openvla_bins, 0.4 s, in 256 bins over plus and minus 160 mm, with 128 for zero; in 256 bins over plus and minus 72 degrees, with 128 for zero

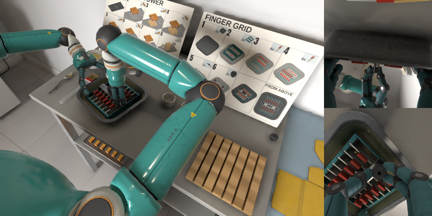R -150 -41 699, -4 62 78, 10 78 -61, 16, tips 0 -17 145, 12 17 147, -12 15 146. L -240 -97 765, 61 79 1, 67 -52 53, 126, tips 0 74 145, 12 -73 146, -12 -73 146. Camera 594, 4 -62 -78

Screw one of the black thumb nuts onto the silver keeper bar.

129 131 130 128 128 128 2 128 125 130 128 130 129 128 130 129 128 128 128 128 128 128 233 128 128 128 128 128 128 128 128 128
